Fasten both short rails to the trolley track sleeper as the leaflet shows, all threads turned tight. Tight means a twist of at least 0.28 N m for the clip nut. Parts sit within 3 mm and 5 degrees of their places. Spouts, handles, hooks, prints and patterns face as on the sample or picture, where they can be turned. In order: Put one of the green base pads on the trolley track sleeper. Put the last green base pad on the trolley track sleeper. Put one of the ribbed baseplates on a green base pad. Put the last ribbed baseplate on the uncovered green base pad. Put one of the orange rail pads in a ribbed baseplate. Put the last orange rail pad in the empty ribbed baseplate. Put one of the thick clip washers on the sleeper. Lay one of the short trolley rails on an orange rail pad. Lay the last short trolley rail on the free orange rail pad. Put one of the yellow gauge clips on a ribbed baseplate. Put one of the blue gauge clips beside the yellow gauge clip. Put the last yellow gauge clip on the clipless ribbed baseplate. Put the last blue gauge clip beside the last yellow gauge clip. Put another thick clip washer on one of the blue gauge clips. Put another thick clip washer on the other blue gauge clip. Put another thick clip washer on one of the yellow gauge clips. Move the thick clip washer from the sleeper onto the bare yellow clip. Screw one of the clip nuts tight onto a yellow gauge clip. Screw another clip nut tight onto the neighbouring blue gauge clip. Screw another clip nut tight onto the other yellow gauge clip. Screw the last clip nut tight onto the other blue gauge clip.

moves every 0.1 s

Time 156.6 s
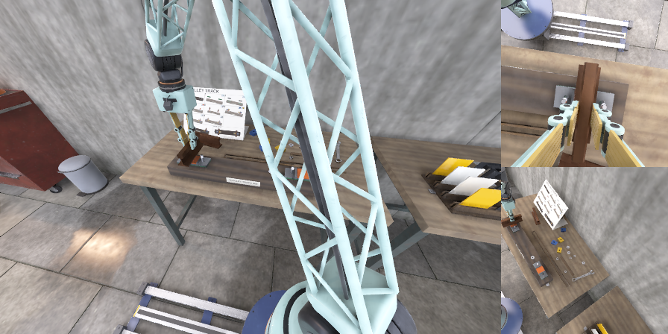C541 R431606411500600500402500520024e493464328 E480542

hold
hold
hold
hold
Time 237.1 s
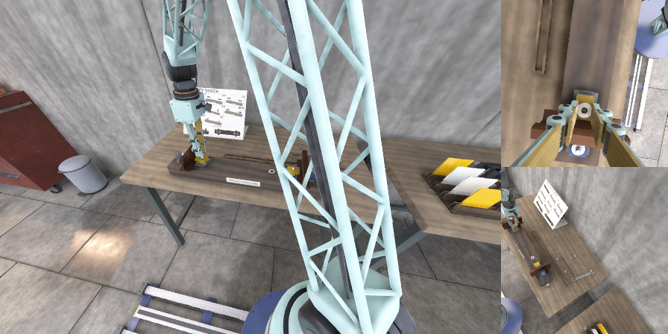C541 R442613409500600500480500402027e497462328 E480542

R500505500
R500507500
R500507500
R500508500
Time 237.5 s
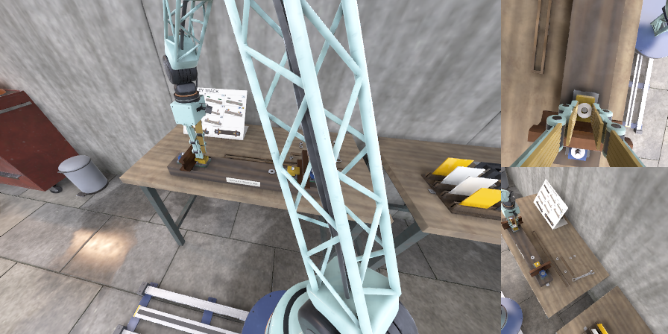C541 R442615409500600500480500402027e497463329 E480542

R500510500
R500509500
R500506500
hold
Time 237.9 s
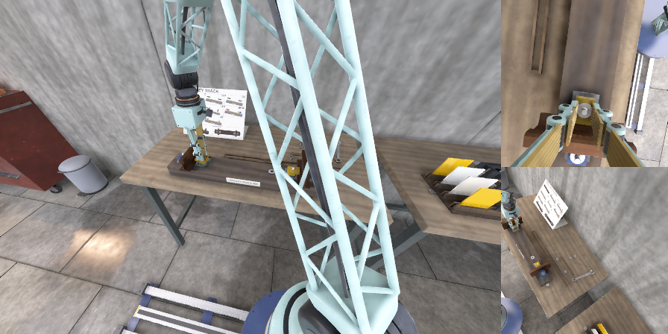C541 R442619409500600500480500402027e496464331 E480542

R500501500
hold
hold
R500501500500500500514
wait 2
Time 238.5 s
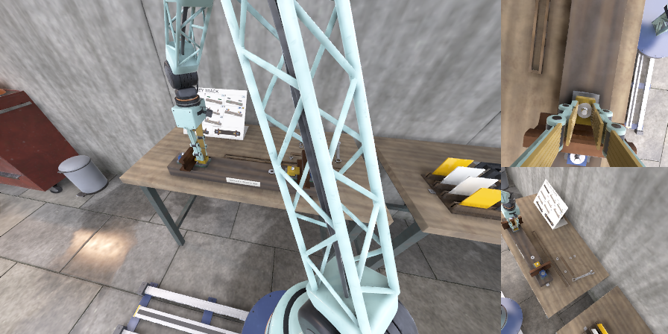C541 R442619409500600500480500402031e496464330 E480542

hold
hold
hold
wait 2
R500494500
